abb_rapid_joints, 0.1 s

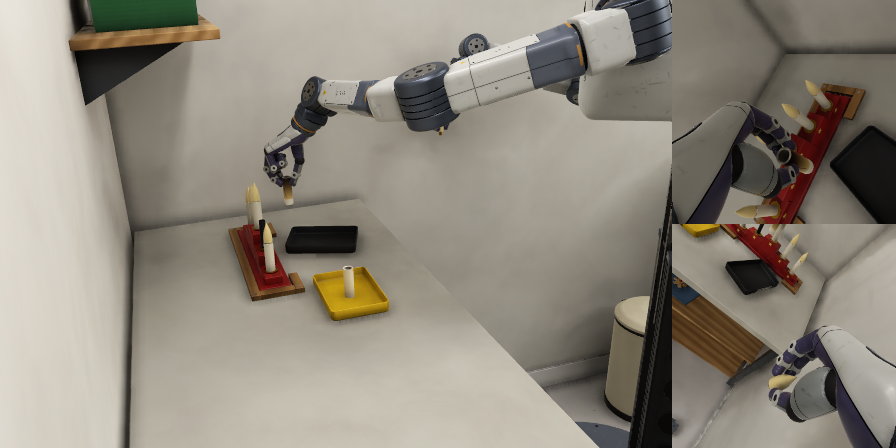R joints 1 49 8 113 68 -77 -23, 465 -357 219, 0 0 -100, 80 60 0, 11, tips 15 34 124, 24 60 124, 6 60 125, -10 43 56, -22 41 51. L joints 72 13 -81 54 46 -57 48, 748 74 191, 0 0 -100, -100 2 0, 13, tips 15 -34 124, 23 -62 125, 6 -60 124, -10 -42 56, -22 -42 51. Torso joints 877. Base. Camera 201 1369 648, 30 -88 -38, -95 -30 -5
T_ROB_R: MoveAbsJ [0.8,49.3,8.0,113.0,67.9,-77.2,-22.6], vmax, fine, tool0;
T_ROB_R: g_MoveTo 11.2;
T_ROB_R: Set_thumb [15.2,33.7,123.9];
T_ROB_R: Set_index [23.7,60.2,124.4];
T_ROB_R: Set_middle [6.2,59.6,125.2];
T_ROB_R: Set_ring [-10.0,42.9,56.0];
T_ROB_R: Set_little [-21.7,41.4,51.1];
T_ROB_L: MoveAbsJ [72.0,13.0,-80.7,53.9,46.0,-56.7,48.5], vmax, fine, tool0;
T_ROB_L: g_MoveTo 12.6;
T_ROB_L: Set_thumb [15.1,-33.8,123.8];
T_ROB_L: Set_index [23.4,-62.4,125.4];
T_ROB_L: Set_middle [6.1,-60.4,124.4];
T_ROB_L: Set_ring [-10.4,-42.2,55.8];
T_ROB_L: Set_little [-22.1,-42.0,50.5];
Set_torso [877.3];
Set_base [0.0,0.0,0.0];

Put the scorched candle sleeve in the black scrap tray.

T_ROB_R: g_MoveTo 0.0;
T_ROB_R: Set_thumb [16.0,43.9,120.9];
T_ROB_R: Set_index [22.5,54.8,122.6];
T_ROB_R: Set_middle [6.1,54.6,123.2];
T_ROB_R: Set_ring [-10.1,43.2,55.8];
T_ROB_R: Set_little [-21.1,40.6,51.7];
T_ROB_L: MoveAbsJ [69.9,8.6,-81.5,52.4,42.9,-55.9,50.8], vmax, fine, tool0;
T_ROB_L: g_MoveTo 0.1;
T_ROB_L: Set_thumb [16.7,-45.5,119.8];
T_ROB_L: Set_index [22.4,-54.8,123.1];
T_ROB_L: Set_middle [6.1,-56.6,122.6];
T_ROB_L: Set_ring [-10.6,-42.5,55.5];
T_ROB_L: Set_little [-21.7,-42.0,50.4];
